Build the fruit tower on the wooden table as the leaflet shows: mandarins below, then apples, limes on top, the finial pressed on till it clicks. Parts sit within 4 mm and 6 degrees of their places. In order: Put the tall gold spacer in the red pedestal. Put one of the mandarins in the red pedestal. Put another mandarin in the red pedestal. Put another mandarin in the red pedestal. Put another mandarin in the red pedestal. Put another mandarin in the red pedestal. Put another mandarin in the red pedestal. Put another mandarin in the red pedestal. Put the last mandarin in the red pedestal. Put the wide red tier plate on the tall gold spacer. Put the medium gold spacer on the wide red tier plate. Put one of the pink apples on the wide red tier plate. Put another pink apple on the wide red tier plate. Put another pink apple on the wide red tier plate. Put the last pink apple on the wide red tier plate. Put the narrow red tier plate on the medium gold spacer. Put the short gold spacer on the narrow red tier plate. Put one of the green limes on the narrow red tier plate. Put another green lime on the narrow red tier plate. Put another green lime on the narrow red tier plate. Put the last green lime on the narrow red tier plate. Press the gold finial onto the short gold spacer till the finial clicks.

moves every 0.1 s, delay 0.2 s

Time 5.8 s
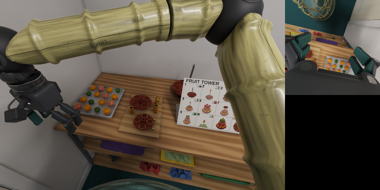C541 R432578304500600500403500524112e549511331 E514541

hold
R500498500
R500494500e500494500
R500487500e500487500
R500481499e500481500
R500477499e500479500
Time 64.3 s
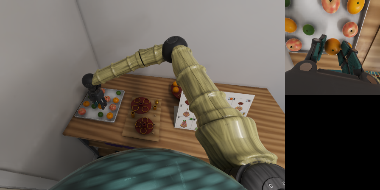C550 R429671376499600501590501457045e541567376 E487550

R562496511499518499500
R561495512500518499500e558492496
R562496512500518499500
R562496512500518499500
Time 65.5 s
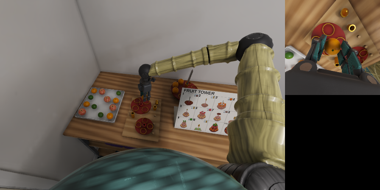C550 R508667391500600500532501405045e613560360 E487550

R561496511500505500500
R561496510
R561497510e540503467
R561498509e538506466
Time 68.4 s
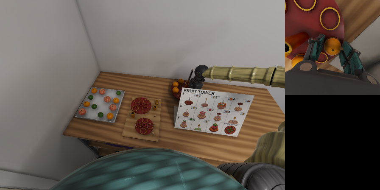C549 R593679404500600500523500403055e659568319 E487550

R500492499
R498485499
R494476499
R487469498
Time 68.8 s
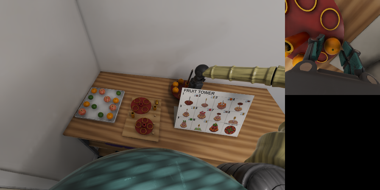C550 R593676404499600500523500403055e659568317 E487550

R473471496
R458476495
R445482494
R439485493e478491529
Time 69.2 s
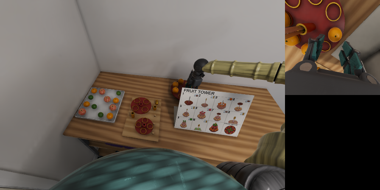C549 R582665403499600500523500403055e658564319 E487550

R438486492e476491530
R438486492e472490532
R438487492e467489534
R437489491500499500500e466490533
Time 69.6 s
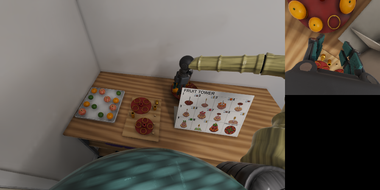C549 R556659399500600500523500403055e647560333 E487550

R438494488500498500500e465492532
R440501485501497499500e461494533
R441508483502493499500e457496533
R440512481502489498500e454500533
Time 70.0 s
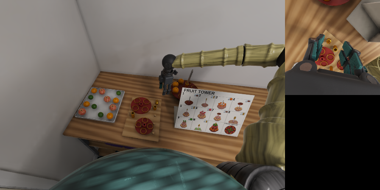C549 R530656394501600501526500403055e631555347 E487550

R440514481502487497500
R441513481503487497500
R442513480503486497500
R442513480503486496500
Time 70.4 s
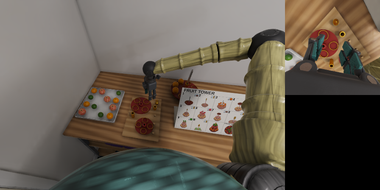C550 R504662386505600505543502410055e609555361 E487550

R442512481503486496500e439504523
R441513481503486497500e436508520
R442513481503486497500e435508516
R441513481503485497500e432507512
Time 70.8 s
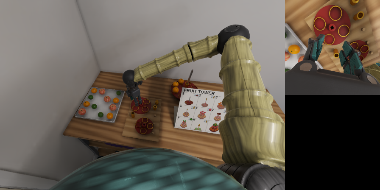C550 R479668378510599510561502421055e581557372 E487550

R441514480503486497500e432508508
R442512480503486497500e434509505
R444512481503486497500e435509501
R448512483503488497500e441510498
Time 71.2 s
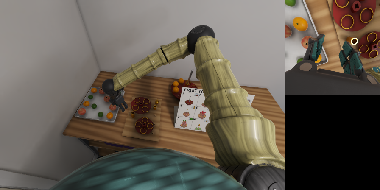C550 R454673369513598517577501436055e551560376 E487550

R461509487502491498500
R475504492501494499500
R489502496
hold
